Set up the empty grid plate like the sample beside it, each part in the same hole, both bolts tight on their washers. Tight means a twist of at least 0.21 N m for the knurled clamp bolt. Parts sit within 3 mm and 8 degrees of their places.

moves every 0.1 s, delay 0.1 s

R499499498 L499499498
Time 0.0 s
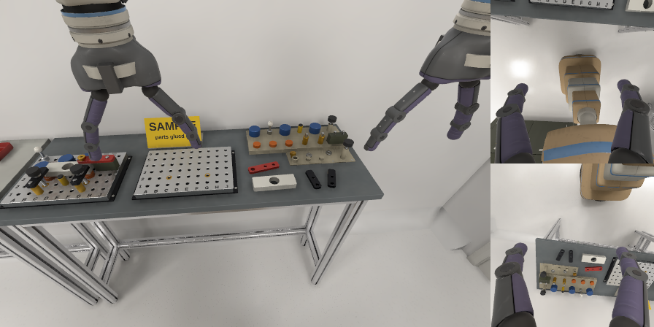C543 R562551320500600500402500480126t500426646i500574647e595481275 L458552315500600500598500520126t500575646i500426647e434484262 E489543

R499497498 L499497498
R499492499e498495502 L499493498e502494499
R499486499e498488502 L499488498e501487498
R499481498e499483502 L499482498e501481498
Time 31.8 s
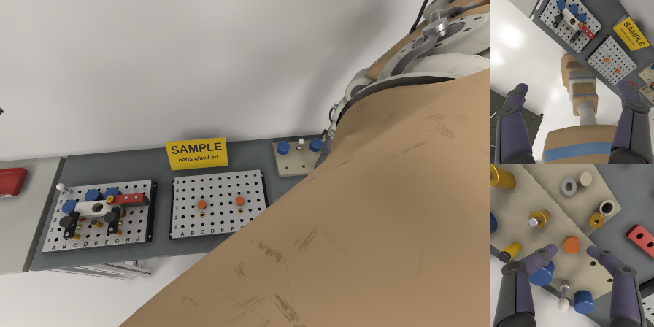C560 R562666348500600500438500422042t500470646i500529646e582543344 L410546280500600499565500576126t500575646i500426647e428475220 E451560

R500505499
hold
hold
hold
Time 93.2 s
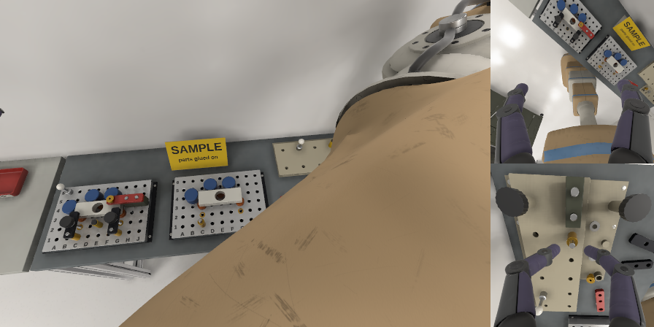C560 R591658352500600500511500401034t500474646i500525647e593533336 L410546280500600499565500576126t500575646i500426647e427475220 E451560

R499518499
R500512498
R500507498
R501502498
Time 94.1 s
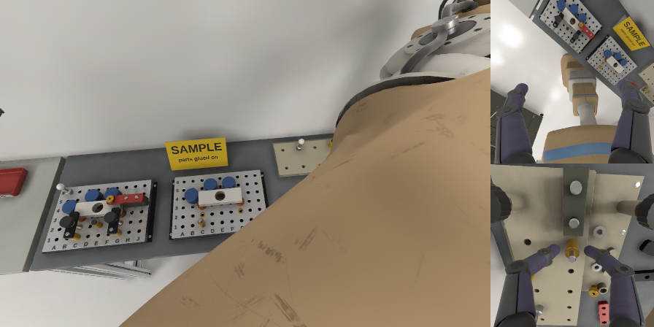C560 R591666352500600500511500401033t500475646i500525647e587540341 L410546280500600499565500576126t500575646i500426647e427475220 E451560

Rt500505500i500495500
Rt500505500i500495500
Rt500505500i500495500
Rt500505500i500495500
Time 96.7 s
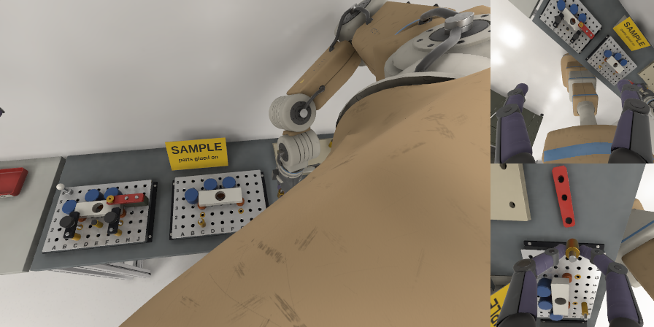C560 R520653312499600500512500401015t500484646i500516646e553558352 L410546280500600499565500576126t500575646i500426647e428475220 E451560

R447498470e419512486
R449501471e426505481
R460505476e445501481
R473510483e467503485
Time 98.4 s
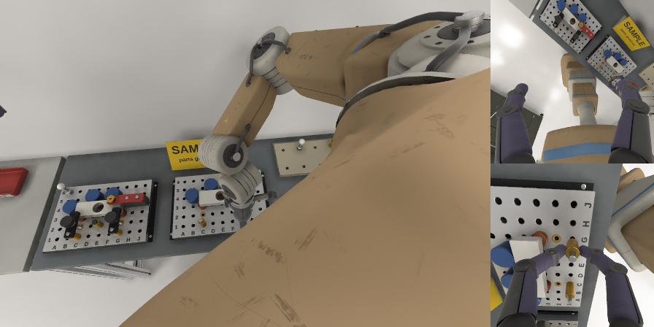C560 R494660298500600500511500401015t500484646i500516646e512567342 L411546280500600499565500576126t500575646i500426647e429475220 E451560

R500504499
R500504498
R501505498
R500505499
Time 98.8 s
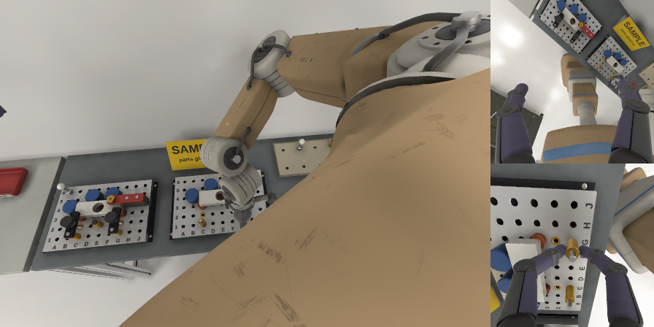C560 R494662298500600500511500401015t500484646i500516646e512568342 L411546280500600499565500576126t500575646i500426647e429475220 E451560

R500505499
R500503499
hold
hold
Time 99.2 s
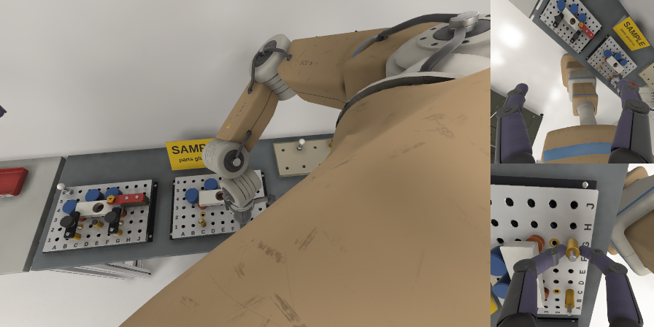C560 R494665298500600500511500401015t500484646i500516646e513570341 L411546280500600499565500576126t500575646i500426647e429475220 E451560

R501499499t500509497i500487495
Rt500503499i500495499
Rt500499500i500501500
Rt500497500i500503500
Rt500495500i500505500
Rt500492500i500508500
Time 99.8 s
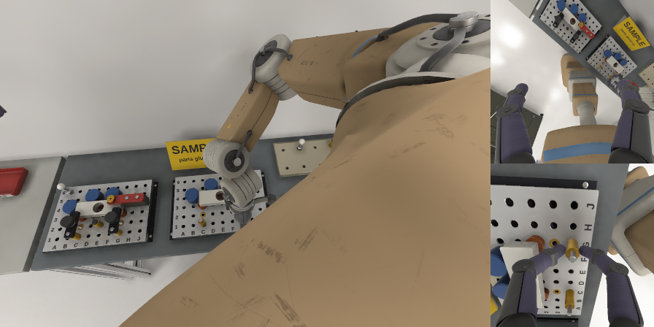C560 R494665298500600500511500401019t500482646i500518647e513570341 L411546280500600499565500576126t500575646i500426647e429475220 E451560

R500498498
Ri500504500
Rt500499500
R500494499
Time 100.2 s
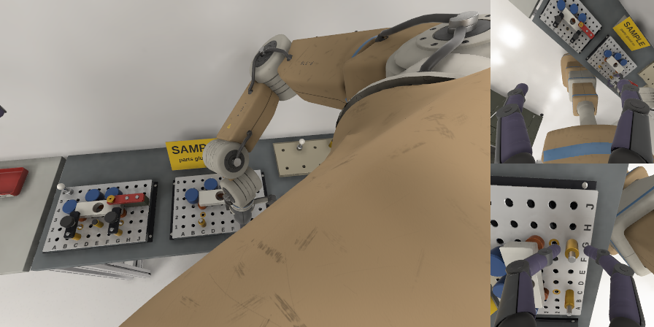C560 R494665298500600500511500401033t500475646i500525647e513570341 L411546280500600499565500576126t500575646i500426647e429475220 E451560

R500488499
R500480499
R501474500
R511473508500505500500
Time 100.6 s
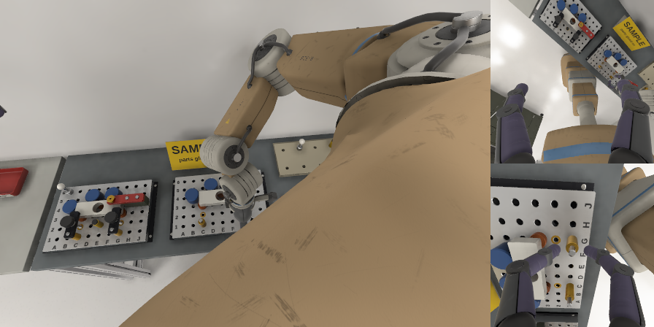C560 R494659298500600500511500401033t500475646i500525647e512568342 L411546280500600499565500576126t500575646i500426647e429475220 E451560

R524476519500510501500
R538485530500515502500
R547492539500518502500e577480525
R553498542500520502500e591477517
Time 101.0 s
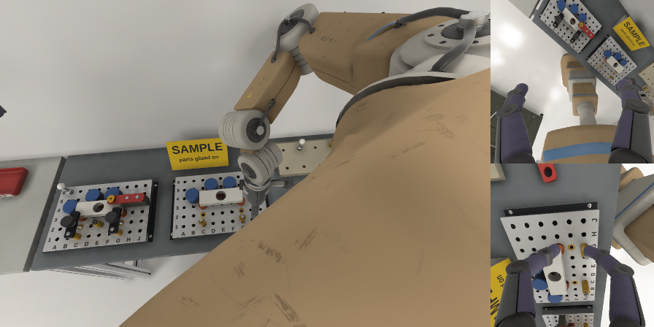C560 R505651307498600500496500400033t500475646i500525647e524561350 L411546280500600500565500576126t500575646i500426647e429475220 E451560

R551499542501521502500
R552500541501523502500
R551499542501524503500
R551499542502524503500
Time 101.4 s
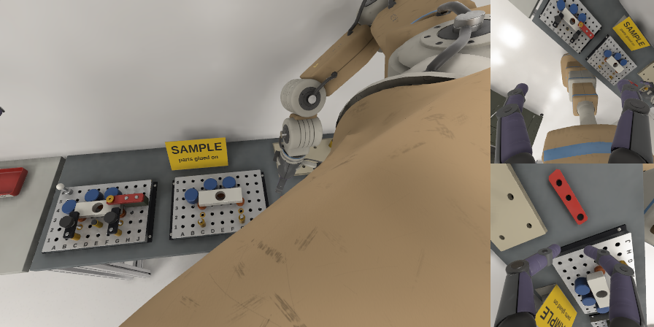C560 R525652325495600502465500406033t500475646i500525647e560551353 L410546280500600499565500576126t500575646i500426647e428475219 E451560

R552499543502525503500
R552499543502526503500
R552499543503526503500
R551499542503524503500
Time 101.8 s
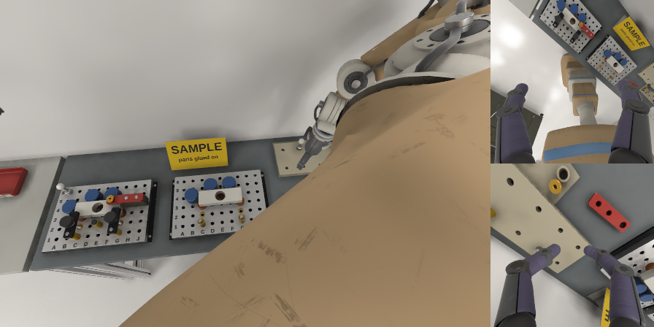C560 R546652343493600506435500424033t500475646i500525647e584539344 L410546280500600499565500576126t500575646i500426647e428475220 E451560

R552500542503523502500
R549502541502521501500
R547505538502520501500
R535509529502517501500
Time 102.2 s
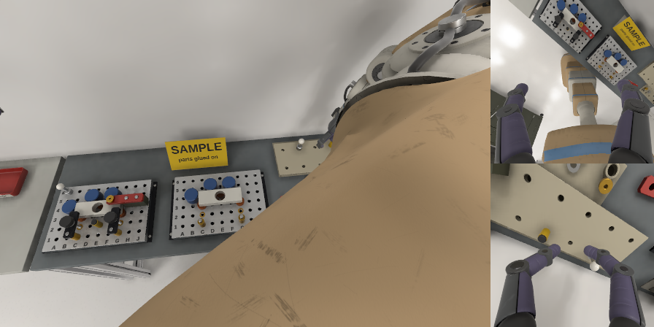C560 R566653361493599511414500448033t500475646i500525647e591533338 L410546280500600500565500576126t500575646i500426647e428475220 E451560

R522513517503514501500
R511512508502509500500
R504509502
R500504499
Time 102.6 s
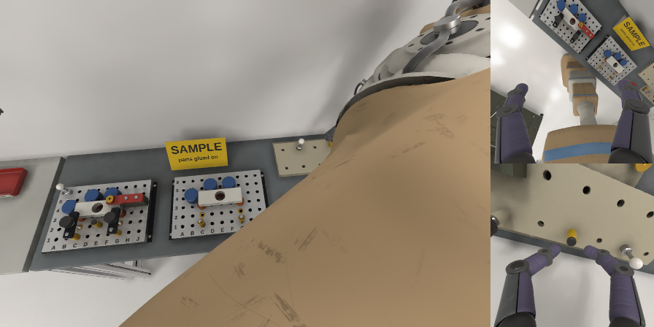C560 R574658368494599514407500463033t500475646i500525647e589535340 L410546280500600499565500576126t500575646i500426647e427475220 E451560

hold
hold
hold
R500504498
R500511498
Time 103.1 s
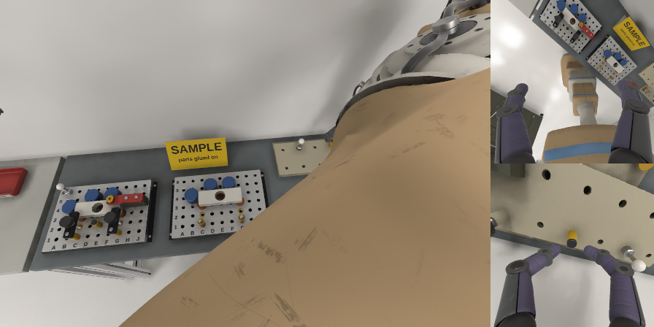C560 R574659368494599514407500463033t500475646i500525647e588537341 L410546280500600499565500576126t500575646i500426647e428475220 E451560

R500514498
R500513498
R500509498
R501505498
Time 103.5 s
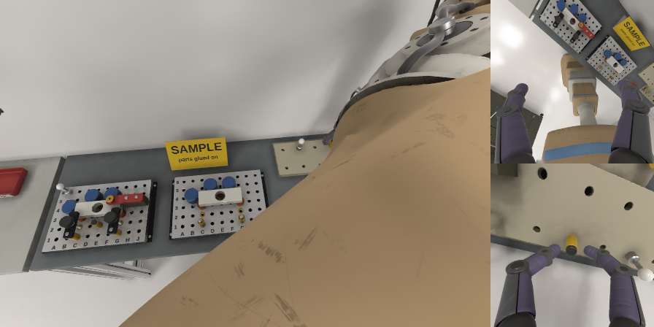C560 R574665368494599514407500463033t500475646i500525647e585541343 L410546280500600499565500576126t500575646i500426647e428475220 E451560

R500501499
hold
hold
hold
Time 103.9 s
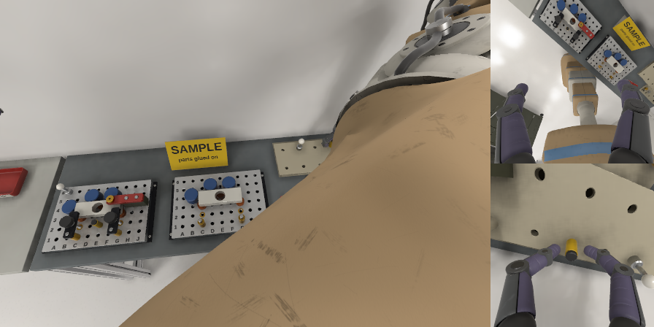C560 R574667368494599514407500463033t500475646i500525647e584542343 L410546280500600499565500576126t500575646i500426647e428475220 E451560

hold
hold
R501498499
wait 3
Rt500505500i500495500
hold
Rt500505500i500495500
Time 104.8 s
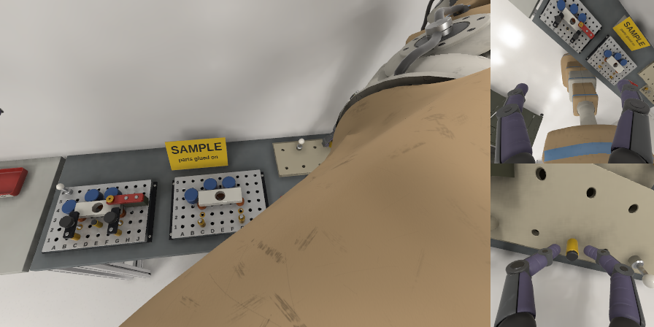C560 R575666368494599514407500463032t500476646i500524647e584542343 L410546280500600499565500576126t500575646i500426647e428475220 E451560

Rt500505500i500495500
Rt500505500i500495500
Rt500505500i500495500
Rt500505500i500495500
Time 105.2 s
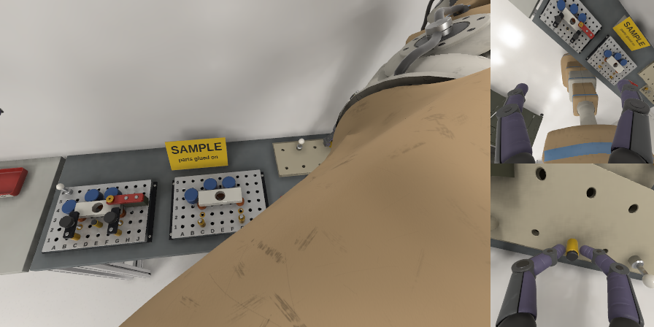C560 R575666368494599514407500463019t500483646i500518647e584542343 L410546280500600499565500576126t500575646i500426647e428475220 E451560

Rt500501500i500499500
Rt500504498i500493497
Rt500508496i500487494
Rt500511495i500483493
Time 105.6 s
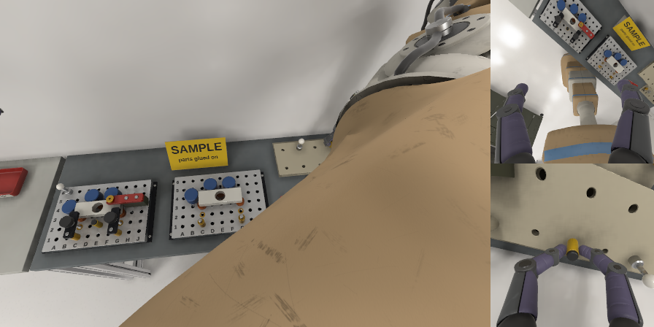C560 R575666368494599514407500463014t500485646i500515647e584542343 L410546280500600499565500576126t500575646i500426647e428475220 E451560

hold
R500492498
R500482498
R494473494
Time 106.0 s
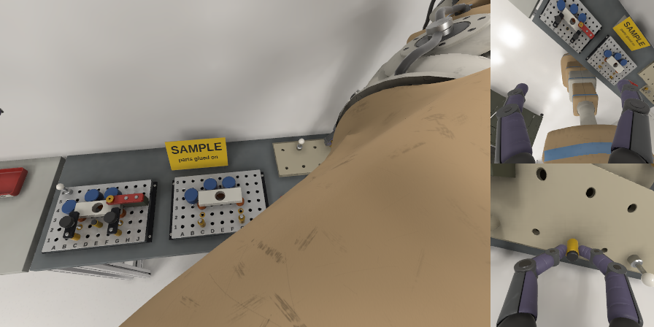C560 R575665368494599515407500463012t500486646i500515646e584542343 L410546280500600499565500576126t500575646i500426647e428475219 E451560

R482470487
R467475477
R454483469
R446490464
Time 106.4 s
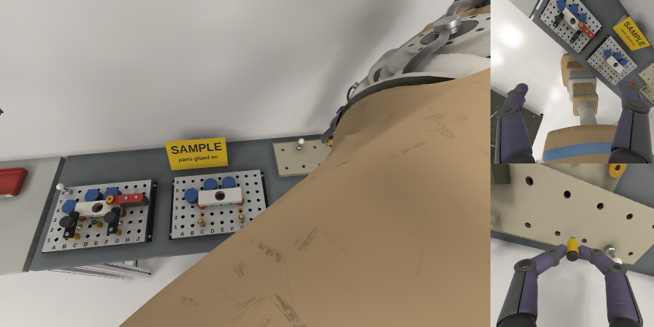C560 R565655362494599515407500463012t500486646i500515646e590534339 L410546280500600499565500576126t500575646i500426647e427475220 E451560

R445493463
R443494461
R443494461
R444495462e459527522
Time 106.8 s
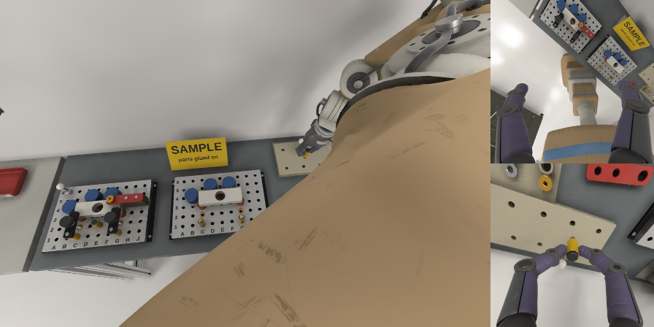C560 R543652347494599515407500463012t500486646i500515646e585538343 L410546280500600499565500576126t500575646i500426647e428475220 E451560

R443494461e446529524
R445494462e432530522
R444495462
R444495462
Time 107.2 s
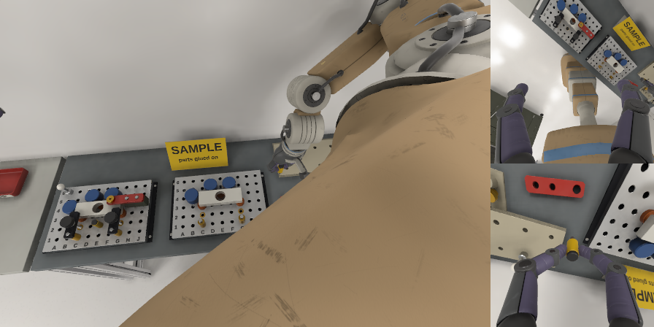C560 R520651331494599515407500463012t500486646i500515646e565550352 L410546280500600499565500576126t500575646i500426647e428475220 E451560

R444494462e398517498
R443494460e388501488
R445495463e396488476
R447499463e411486467
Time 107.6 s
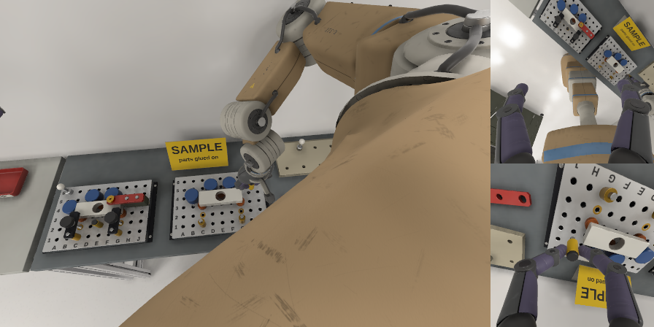C560 R498649316493599514407499463012t500486646i500515646e525557352 L410546280500600499565501576126t500575646i500426647e428475220 E451560

R450507464e435496463
R461515471
R476521481
R490520492
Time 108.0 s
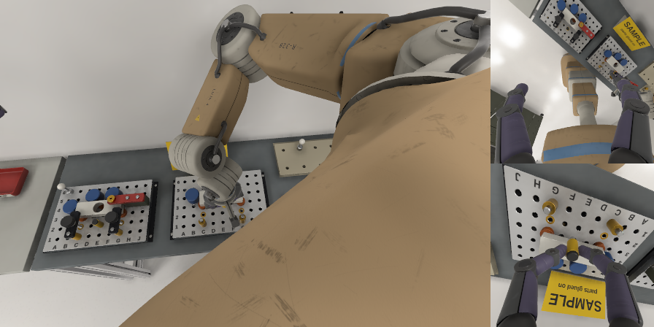C560 R480654304495599515407501463012t500486646i500515646e497556338 L411546280500600500565500576126t500575646i500426647e429475220 E451560

R497515497500500501500
R500508499e506510500
hold
hold
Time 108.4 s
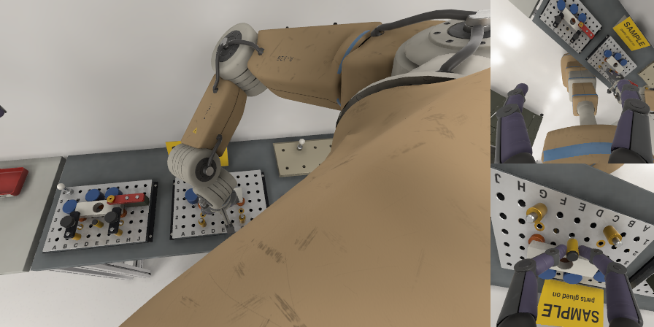C560 R478659303494599515407500463012t500486646i500515646e497561335 L411546280500600499565500576126t500575646i500426647e429475220 E451560

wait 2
R501499498
R502501498
R502503498
R501504498
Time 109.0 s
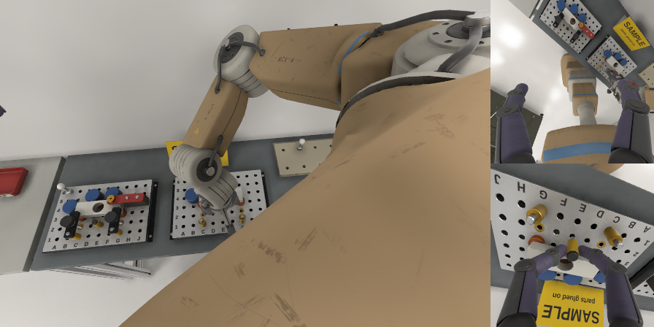C560 R479660303494599515407500463012t500486646i500515646e498562335 L411546280500600499565500576126t500575646i500426647e429475220 E451560

R500504499
R500504499
R501504499
R501505499
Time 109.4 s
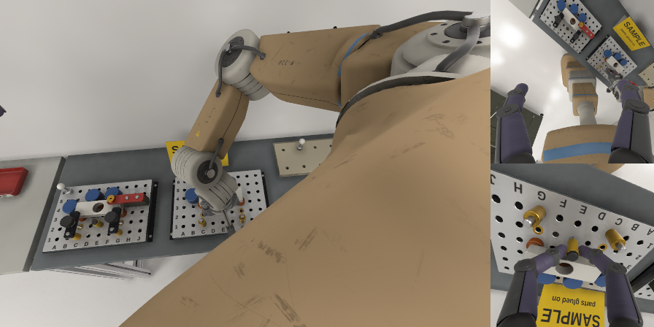C560 R479662303494599515407500463012t500486646i500515646e498564335 L411546280500600499565500576126t500575646i500426647e429475220 E451560

R501505499
R501504499
R500504499
R500503499
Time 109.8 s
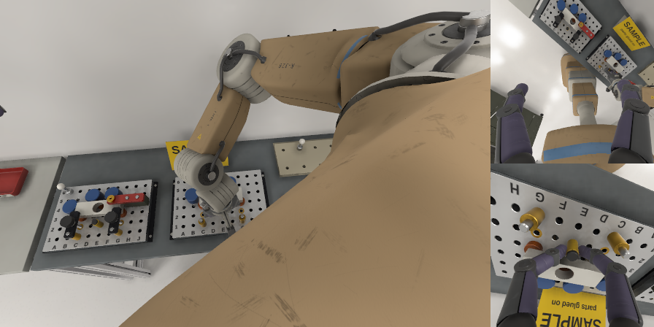C560 R479664303494599515407500463012t500486646i500515646e499565334 L411546280500600499565500576126t500575646i500426647e429475220 E451560

hold
hold
Rt500509497i500487495
Rt500504499i500494498
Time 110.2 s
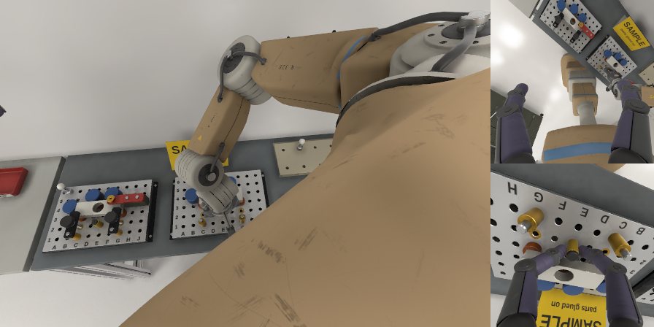C560 R479665303494599515407500463012t500486646i500515646e499566334 L411546280500600499565500576126t500575646i500426647e429475220 E451560

R501498498t500499500i500501500
Rt500497500i500503500
Rt500495500i500505500
Rt500488500i500511500
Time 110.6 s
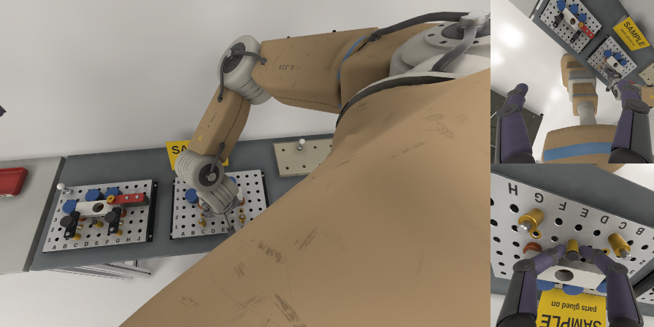C560 R479665303494599515407500463017t500483646i500517646e499566334 L411546280500600499565500576126t500575646i500426647e429475220 E451560

Rt500490500
Ri500507500
hold
hold
